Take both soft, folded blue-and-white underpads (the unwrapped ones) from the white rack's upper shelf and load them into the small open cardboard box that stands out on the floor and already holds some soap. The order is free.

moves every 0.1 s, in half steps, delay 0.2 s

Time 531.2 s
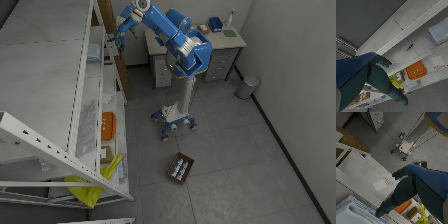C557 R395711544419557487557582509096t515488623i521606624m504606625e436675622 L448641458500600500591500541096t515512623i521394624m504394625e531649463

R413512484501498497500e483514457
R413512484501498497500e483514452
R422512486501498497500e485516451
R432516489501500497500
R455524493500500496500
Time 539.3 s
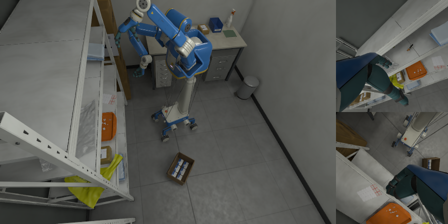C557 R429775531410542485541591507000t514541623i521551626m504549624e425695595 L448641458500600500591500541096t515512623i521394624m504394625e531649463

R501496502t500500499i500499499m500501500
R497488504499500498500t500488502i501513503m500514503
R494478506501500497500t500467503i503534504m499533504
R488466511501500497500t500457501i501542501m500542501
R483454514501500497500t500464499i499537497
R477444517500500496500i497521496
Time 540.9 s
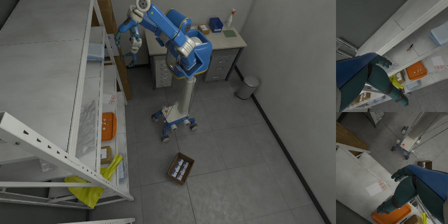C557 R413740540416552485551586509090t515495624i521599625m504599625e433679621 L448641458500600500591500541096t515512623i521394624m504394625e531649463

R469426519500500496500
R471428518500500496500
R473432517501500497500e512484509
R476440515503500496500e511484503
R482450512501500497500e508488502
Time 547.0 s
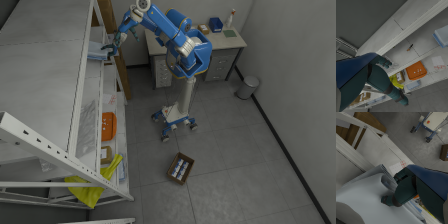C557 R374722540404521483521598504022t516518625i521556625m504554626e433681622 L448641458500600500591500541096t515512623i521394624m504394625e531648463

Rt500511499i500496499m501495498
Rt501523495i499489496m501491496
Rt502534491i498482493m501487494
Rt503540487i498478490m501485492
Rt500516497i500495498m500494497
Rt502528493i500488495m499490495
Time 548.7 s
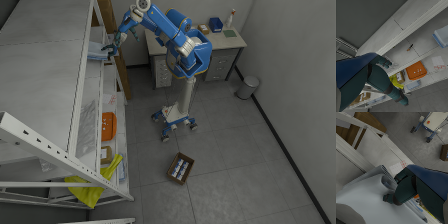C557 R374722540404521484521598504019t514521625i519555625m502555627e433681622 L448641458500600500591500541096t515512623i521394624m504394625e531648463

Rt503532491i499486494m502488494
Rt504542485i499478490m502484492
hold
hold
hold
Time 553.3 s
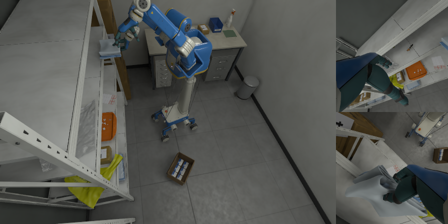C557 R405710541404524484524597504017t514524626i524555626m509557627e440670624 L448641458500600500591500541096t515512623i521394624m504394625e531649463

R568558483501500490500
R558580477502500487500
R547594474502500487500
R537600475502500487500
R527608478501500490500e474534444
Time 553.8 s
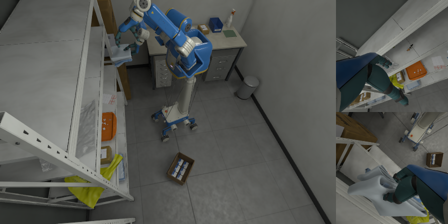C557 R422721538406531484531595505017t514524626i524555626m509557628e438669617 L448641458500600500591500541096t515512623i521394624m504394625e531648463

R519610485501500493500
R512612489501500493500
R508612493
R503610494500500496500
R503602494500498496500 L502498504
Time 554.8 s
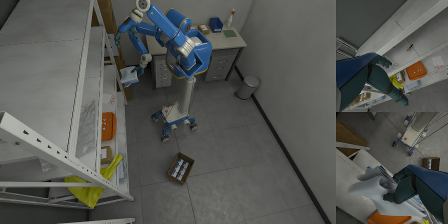C557 R429774531410541485541591507017t514525626i524555626m509557628e426693594 L448641458500600500591500541096t515512623i521394624m504394625e531649463

hold
hold
hold
hold
R499496503
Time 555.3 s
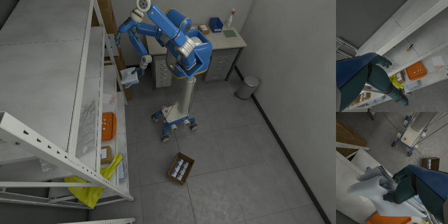C557 R429775531411542485542591506017t514525626i524555626m509557628e426694594 L448641458500600500591500541096t515512623i521394624m504394625e531649463

hold
hold
hold
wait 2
B500502503
B500506509
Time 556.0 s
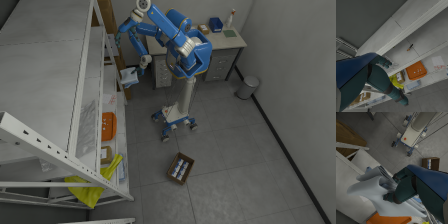C557 R429775531411542485542591506017t514525626i524555626m509557628e426694594 L448641458500600500591500541096t515512623i521394624m504394625e531649463

B499513519
B499520529
B498526538
B497532547
B496537555
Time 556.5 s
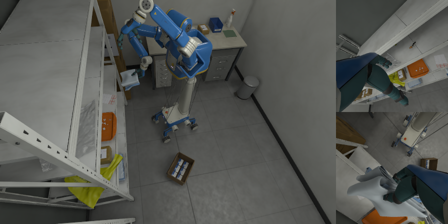C557 R433775520412542479542591508017t514525626i524555626m509557628e428694578 L456640450500600499588500547096t515512623i521394624m504394625e543649456

B496542562
R508494498501500502500 B495545568
B495548573
R503496505 B494552579
B494554582
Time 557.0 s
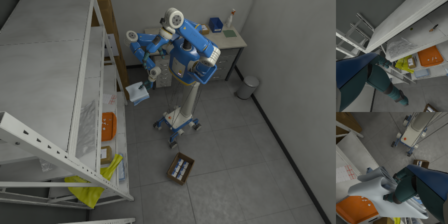C557 R458775477418542461538591518017t514524626i524555626m509557628e440694531 L497641412500600501576500565096t515512623i521394624m504394625e581649439

B493556584
B493556585
B493556583
B493555582
B494553579
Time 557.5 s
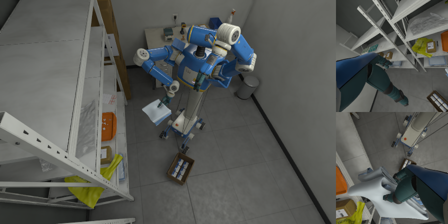C557 R504775431434542438531591529017t515524626i524555626m509557628e471694478 L561641381500600500553500585096t515512623i521394624m504394625e633649432

B494549575
R494496510 B495547571
B495542565
B496538558
B497533550
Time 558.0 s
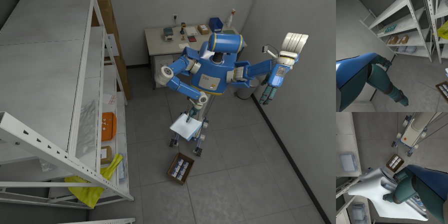C557 R559775403453542422522591536017t515524626i524555626m509557628e511694440 L627641371499600500528500596096t515512623i521394624m504394625e679649439

B498527540
B498521532
B499515522
B500509513
hold
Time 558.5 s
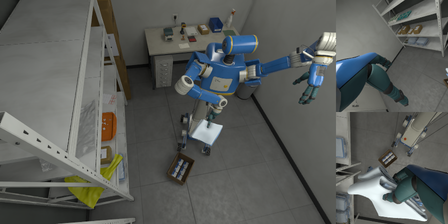C557 R591775395466542416516591539017t515524626i524555626m509557628e535694426 L664641373499600500512500599096t515512623i521394624m504394625e702648448

hold
hold
hold
hold
hold
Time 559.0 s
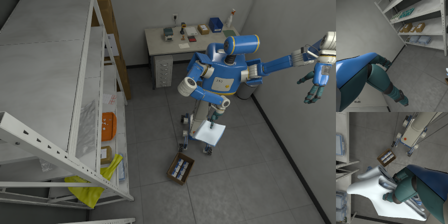C557 R593775394467542416516591539017t516524626i524555626m509557628e537694425 L665641374500600500511500599096t515512623i521394624m504394625e703648448

hold
hold
hold
hold
hold
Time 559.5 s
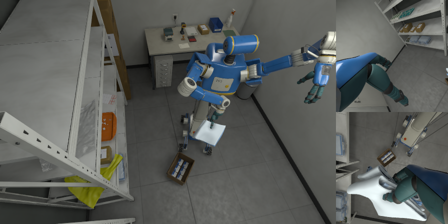C557 R594775394467542415516591539017t516524626i524555626m509557628e537694424 L667641374499600500511500599096t515512623i521394624m504394625e704649448

R497500504 L496500505
R497506504e500510500 L498506505e498510496
R499514503e500518500 L500512504e496518497
R499520503e498524501 L499520503e494524497
R501526502e500530500 L499526503e496530497
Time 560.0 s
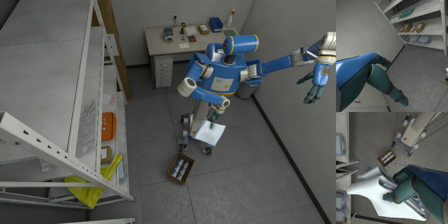C557 R593776394467542415516591539017t516524626i524555626m509557628e537695424 L666642374500600500511500599096t515512623i521394624m504394625e704650448

R499534503e500538500 L499534503e496538497
R499540503e500544500 L499540503e498544496
R499544503e500546500 L497546504e502546499
R499552503e501552497 L498552505e508548498
R499552503e503552496 L500552504e508548498
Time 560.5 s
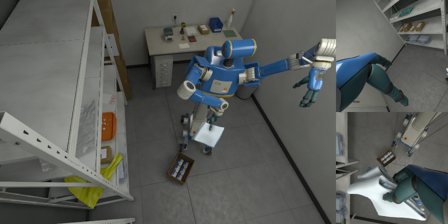C557 R593785394467542415516591539017t516524626i524555626m509557628e537705424 L666651374500600500511500599096t515512623i521394624m504394625e704660448

R499546503e502548499 L500546504e501546497
R499542503e500544500 L499542503e498546496
R499540503e500544500 L497540504e498544496
R499538503e500542500 L497538504e496542497
R498538501e500542500 L498538505e496542497
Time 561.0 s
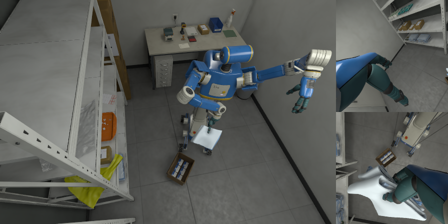C557 R593798394467542416516591539017t516524626i524555626m509557628e538717424 L666664374500600500511500599096t515512623i521394624m504394625e706671448

R498538501e498542501 L498538505e496544497
R499540503e500544500 L500540504e498544496
R499540503e500544500 L499540503e496544497
R499542503e500544500 L499542503e499544498
R499542503e500544500 L497542504e499544498
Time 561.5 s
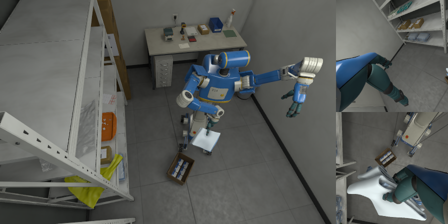C557 R593809394467542415516591539017t516524626i524555626m509557628e538728424 L666674374500600500511500599096t515512623i521394624m504394625e705682448

R499540503e500544500 L497540504e498544496
R499540503e500542500 L497540504e496544497
R499538503e500542500 L499540503e496544497
R499540503e500544500 L500540504e496544497
R499542503e500546500 L500542504e499544498
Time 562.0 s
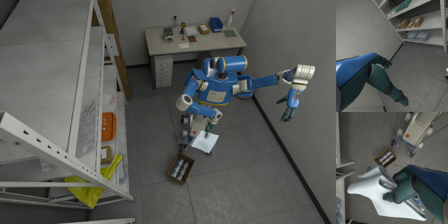C557 R593820394467542415516591539017t516524626i524555626m509557628e538739424 L666686374500600500511500599096t515512623i521394624m504394625e705693448

R499544503e500546500 L497542504e499546498
R499542503e500544500 L497542504e498544496
R498538501e500542500 L497538504e496544497
R498538501e500544500 L499540503e496544497
R499538503e500542500 L499538503e496544497
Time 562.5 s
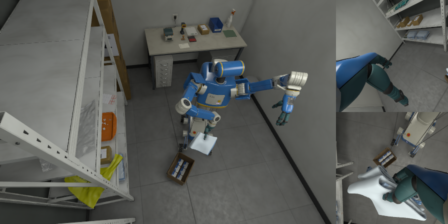C557 R593831394467542415516591539017t516524626i524555626m509557628e538750424 L666697374500600500511500599096t515512623i521394624m504394625e705705448

R499542503e502544499 L499542503e499544498
R499542503e500546500 L500542504e499544498
R501542502e500546500 L500542504e499546498
R499544503e500546500 L497542504e498546496
R499542503e500544500 L497540504e496544497
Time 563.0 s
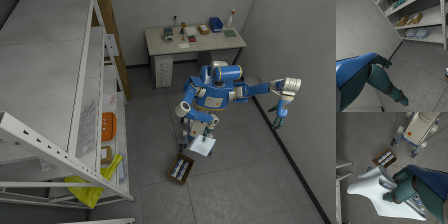C557 R593842394467542415516591539017t516524626i524555626m509557628e537761424 L666708374500600500511500599096t515512623i521394624m504394625e705716448

R499540503e500544500 L499540503e496544497
R499538503e500544500 L499540503e496544497
R499542503e500546500 L499542503e499546498
R498540501e500544500 L497540504e498544496
R500542500e500544500 L497542504e499544498
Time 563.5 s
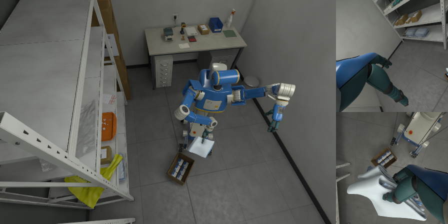C557 R593853395467542415516591539017t516524626i524555626m509557628e537772424 L666719374500600500511500599096t515512623i521394624m504394625e705727448

R500540500e500542500 L499540503e496544497
R499542503e500544500 L499540503e496544497
R499540503e500544500 L499540503e498544496
R499540503e500544500 L499540503e499544498
R499538503e500542500 L500538504e496544497
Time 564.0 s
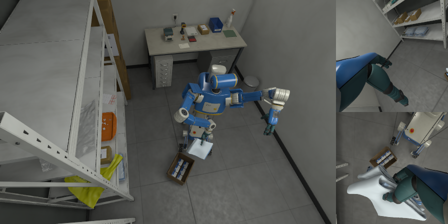C557 R593864394467542415516591539017t516524626i524555626m509557628e537783424 L666730374500600500511500599096t515512623i521394624m504394625e705738448

R499534503e499540503 L500534504e492542498
R499528503e497534504 L497528504e486538496
R499520503e499526503 L497520504e489528497
R501514502e500518500 L497514504e495518498
R500506500 Le499510498
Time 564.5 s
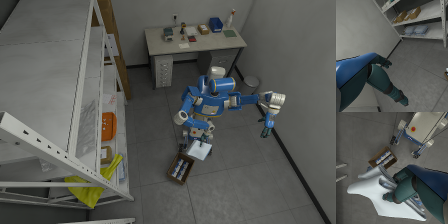C557 R593874394467542415516591539017t516524626i524555626m509557628e537793424 L666739374499600500511500599096t515512623i521394624m504394625e703748448

hold
hold
hold
hold
R499502503 L499502503
R499510503e500512500 L499510503e499512498
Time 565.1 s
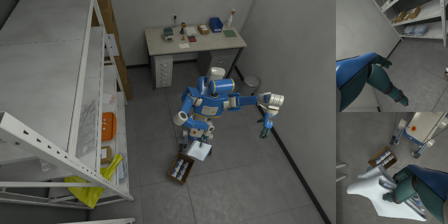C557 R593875394467542415516591539017t516524626i524555626m509557628e537794424 L666741374500600500511500599096t515512623i521394624m504394625e703749448

R499520503e500524500 L499520503e499524498
R499532503e500536500 L499532503e496536497
R498540501e500544500 L496542502e499544498
R499552503e501552497 L499552503e504550500
R501554502e503554496 L499554503e509550500
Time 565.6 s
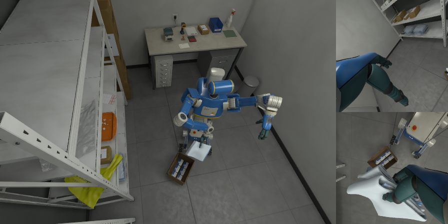C557 R593882394467542416516591539017t516524626i524555626m509557628e537800424 L666747374500600500511500599096t515512623i521394624m504394625e704755448

R501550502e503550496 L500550504e506548499
R500542500e502546499 L499542503e501546497
R498542501e500544500 L499540503e498544496
R499540503e500542500 L499538503e496544497
R499540503e500544500 L499542503e499544498
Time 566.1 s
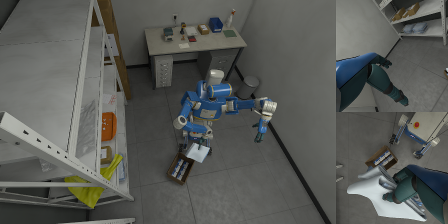C557 R593895394467542416516591539017t516524626i524555626m509557628e538813424 L666760374500600500511500599096t515512623i521394624m504394625e705767448

R499542503e500546500 L499544503e499546498
R498544501e500546500 L499544503e499546498
R500540500e500544500 L497540504e496544497
R500540500e500544500 L497540504e496544497
R499540503e500546500 L499540503e496546497
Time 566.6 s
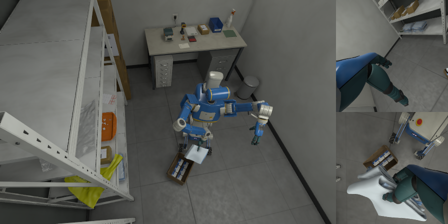C557 R593906394467542415516591539017t516524626i524555626m509557628e538824424 L666772374500600500511500599096t515512623i521394624m504394625e705778448

R499544503e500548500 L499544503e499548498
R499544503e500546500 L499544503e499546498
R500544500e502546499 L499544503e499546498
R500542500e500544500 L499540503e498544496
R501540502e500544500 L499540503e498544496
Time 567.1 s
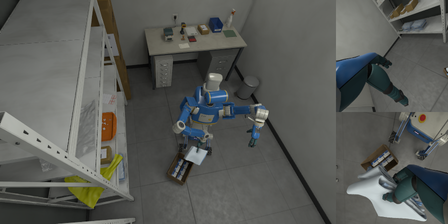C557 R593918394467542416516591539017t516524626i524555626m509557628e537835424 L666783374500600500511500599096t515512623i521394624m504394625e705790448

R499538503e500542500 L499538503e496544497
R499532503e499538503 L499532503e489540497
R498520501e497528504 L499520503e487532498
R498508501 L497508504e492516498
hold
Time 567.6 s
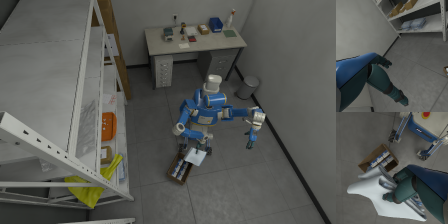C557 R593927394467542416516591539017t516524626i524555626m509557628e537845424 L666792374499600500511500599096t515512623i521394624m504394625e704800448

R501498502
R501500502
hold
hold
hold
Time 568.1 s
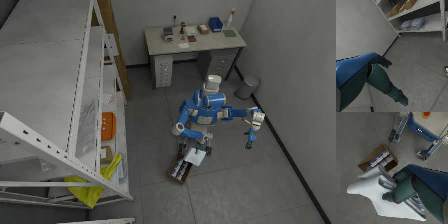C557 R593927394467542415516591539017t516524626i524555626m509557628e537846424 L666793374500600500511500599096t515512623i521394624m504394625e704800448

hold
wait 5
R486506496
R471516489
R449528478
R433536470498498501500
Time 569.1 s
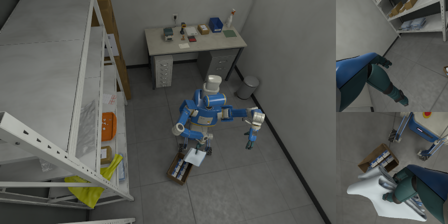C557 R592928394467542416516591539017t516524626i524555626m509557628e537846424 L666793374500600500511500599096t515512623i521394624m504394625e704800448

R421546464
R416552464498496501500
R419560465
R424568466
R440578474498498501500
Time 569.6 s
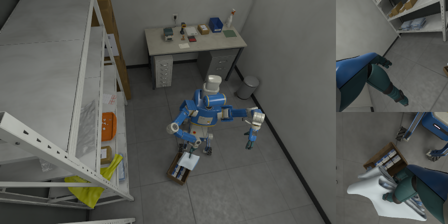C557 R572941384468542415515591539017t516524626i524555626m509557628e521853431 L666793374500600500511500599096t515512623i521394624m504394625e704801448

R455590481 L501498502
R468602488498496501500
R477604492e511570487
R484606495e519570485
R489606497e520574487
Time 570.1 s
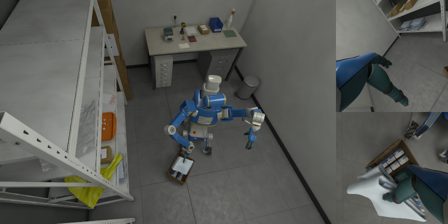C557 R561965379470541414514591538017t516524626i524555626m509557628e518868431 L666793374500600500511500599096t515512623i521394624m504394625e704801448

R495602498e521578493 Le504496500
R497598499
R500594500503498501500
R500592500
R499586498502500499500
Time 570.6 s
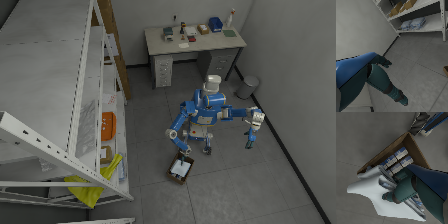C557 R559989378470541414514591538017t516524626i524555626m509557628e523884429 L666793374500600500511500599096t515512623i521394624m504394625e704800448

R497586499502500499500
R500586500504500498500
R500586500
R500582500504500498500
R500582500506498499500
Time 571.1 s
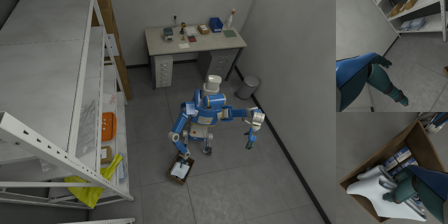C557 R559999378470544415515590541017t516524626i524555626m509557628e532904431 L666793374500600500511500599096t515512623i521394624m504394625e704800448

R501574502508498498500
R502570504508500498500
R500564504510500497500
R502560504511500496500
R502554504511500496500
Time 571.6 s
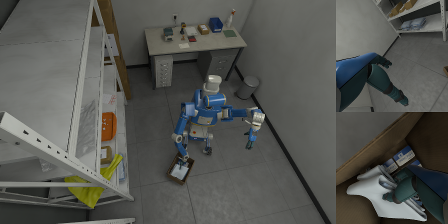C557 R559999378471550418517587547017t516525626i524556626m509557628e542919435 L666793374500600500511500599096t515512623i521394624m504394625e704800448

R503550505510500497500t503541484i496479490m496484492
R502538504508498498500t502530490i496489494m496491494
R502524504t500507497i498508499m496509498
R501510502502500499500t500491499i501516500m498523500
Rt500488499i501520499m499519498
